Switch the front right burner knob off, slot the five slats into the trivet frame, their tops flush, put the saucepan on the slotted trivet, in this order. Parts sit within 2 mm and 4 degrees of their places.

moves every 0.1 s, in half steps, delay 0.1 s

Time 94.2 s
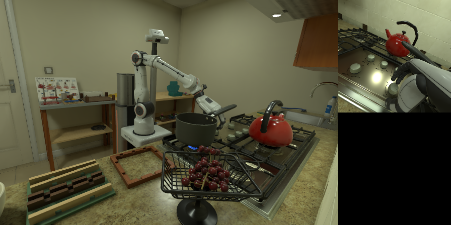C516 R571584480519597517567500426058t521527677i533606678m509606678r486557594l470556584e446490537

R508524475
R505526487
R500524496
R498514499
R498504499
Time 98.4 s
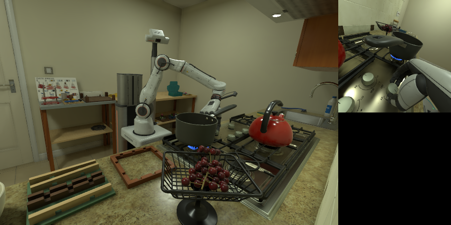C516 R573590476517596479423499436032t522541676i534593678m509594678r486561579l469559572e489495527

R500504506504554500500
R498506504504554500500t502521494m499487496
R498506504503548499500
R498506504503536499500t501521494i498491498m499488496
R498506504503524499500
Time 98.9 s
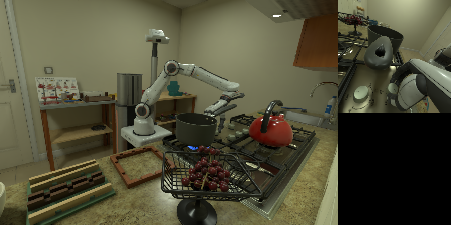C516 R574590476504596473401500483032t523540676i534592677m509593678r486561579l469559572e506504522

hold
Rm500489496
Rt501521494
Ri498492498
Rt501520494
hold
Rt500515496i499494498m500493497
Rt500504499i500498499m500498499
Rt500499500i500501500m500501500
R496504505t500499500i500502500m500502500
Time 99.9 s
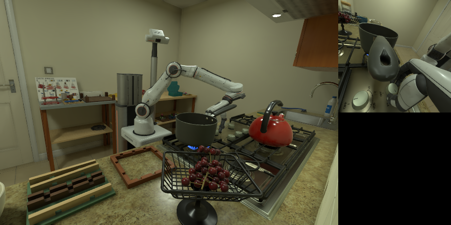C516 R574590476503596473400500490033t522539676i534593677m509593677r486561579l469559572e507505521

R496504505502502501500t500499500i500502500m500502500
Rt500499500i500502500m500503500
R497500501502500501500t499495500i500506500m500506500r500499502l500499502
Rt499492500i500508500m500507500r500498506l501498505
Rt499493500r500498505l501497508
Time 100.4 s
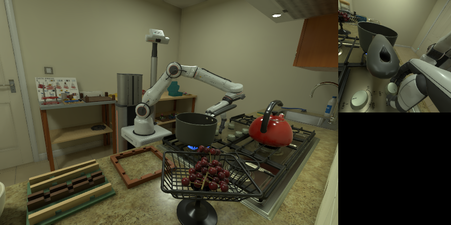C516 R574591477502596474400499491044t522534676i534599678m509599677r486560581l469559573e507506521

Rt499497500r500498509l500499506
R498498499501496498500l500499503
R498498499501488498500t500501500r500499507l501500502
R496498500500478500500r500500503l501500502
R493498501500462500500r500500502l501500502
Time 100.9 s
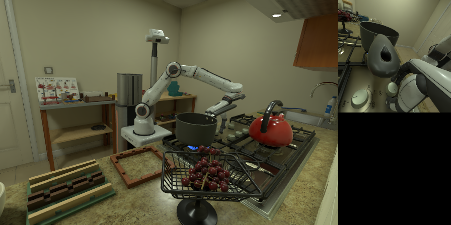C516 R574591477504597474401500485052t522529676i534604678m509603677r486557592l469556581e505504522

R493496501500446500500r500500501l500500502
R493494501500438500500l500500502
R494496500498432499500
R493496497498430499500l501499501
R493496497500430500500l501499501
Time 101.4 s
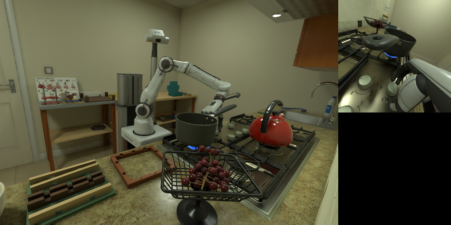C516 R573591477517597480424500435052t522530676i534604678m509603677r486557594l469556584e486494527

R493496495501430498500
R493496495501430498500
R493496495498430499500
R496494494498430499500
R496496494501432498500
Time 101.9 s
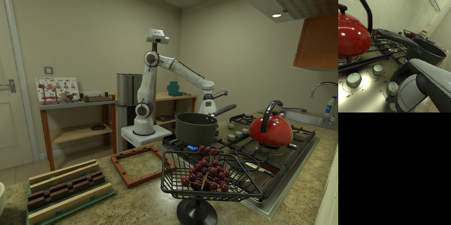C516 R573591476525597495482500402052t522530676i534604678m509603677r486557594l470555584e463490530

R497496492501434498500
R497496492499440497500
R498496495499446497500
R498496495499452497500
R499494493499464497500
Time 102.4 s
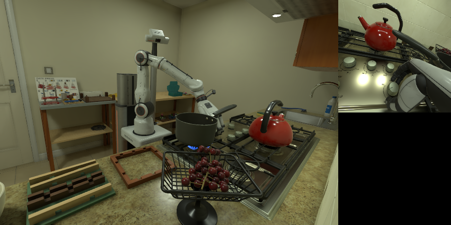C516 R573591477524597510535501406052t522530676i534604678m509603677r486557594l470555584e453489533

R499496491499468497500
R499498493501470498500
R499498493501474498500
R500496496500480500500
R499498497500486500500
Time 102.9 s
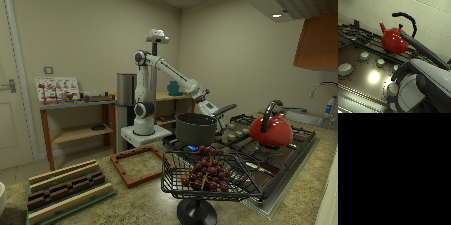C516 R573591476520597517564500423052t522530676i534604678m509603677r486557594l470555584e453490533

hold
Rt500506500i500495500m500494500
Rt500511500i500489500m500489500
Rt500511500i500489500m500489500
Rt500504499i499499500m500499500
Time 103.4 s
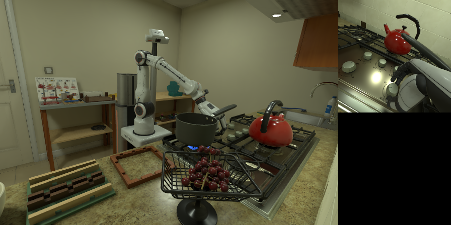C516 R573591476519597518567500426037t522537676i534596678m509596678r486557594l470555584e453489533

Rt501516495i498496498m499494497r500500497l500501497
Rt502527491i498491497m499488495r500500496l501501496
R498498499t502524493m499489496r500500496
Rt502525492i499489497m500487495r500500496l501501496
Rt503529490i498487496m500485494r500500496
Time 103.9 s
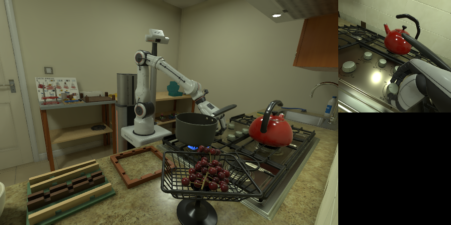C516 R573591476519597518567500426033t522541675i533594677m508595677r486557590l470556580e453490533

Rt502526492i498489497m500487495r500501496l500501497
Rt502524492i499490497m499488495r500501496l500501497
R498498499500508500500t503529490i498487496m499486494r500501496l500501497
R497498501500516500500t503534488i498485496m499484494r499501496l500501497
R497498501500524500500t503533488m500484494r499501497l500501497
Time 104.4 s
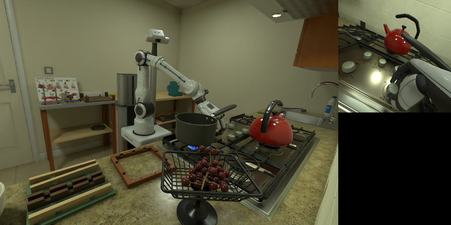C516 R573591476519597517566500425032t522541675i534594677m508595677r486558584l470558575e453490533

R497498503500530500500t502526491i499489497m500487495r499501497l500501497
R497500503500532500500t502521493i499491497m500489496r500502498
R498500504502536501500t503523493i498490497m500488496
R498500506502544501500t503521494r500502499
R498500506502550501500t503525492i498488497m500486495
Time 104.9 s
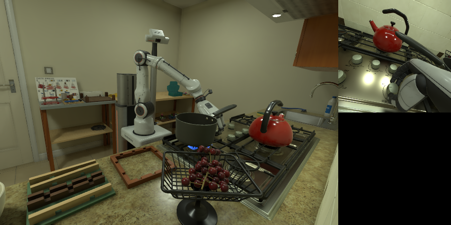C516 R573591476524597511542500409032t521542675i534595677m508596677r486560580l469559572e452490533

R498500506502552501500t504529490i498486496m500484494
R498500506500554500500t504533488i498484495m499483493
R498500506500554500500
R498500506502554501500
R498502506504554502500
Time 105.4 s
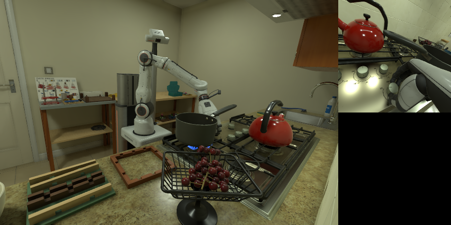C516 R573590476527596496488499401031t521542675i534594677m508596677r486561579l469559572e463490530

R498502506503554503500
R498502506503556503500
R498502506502554501500t504531489l500500501
R496502505503554499500
R496502505504554500500
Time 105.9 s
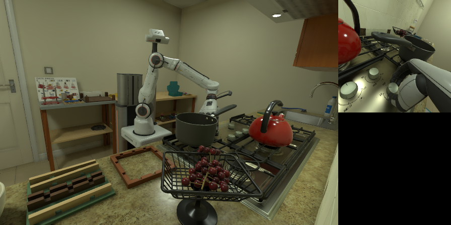C516 R573590476522596484445499417031t521542675i534595677m508596677r486561579l469559572e479492528

R498502506504554502500
R498502506502556501500
R497502503503554499500
R497504503504554500500
R497504503504552500500t502531489i497485496m500485495l501500500
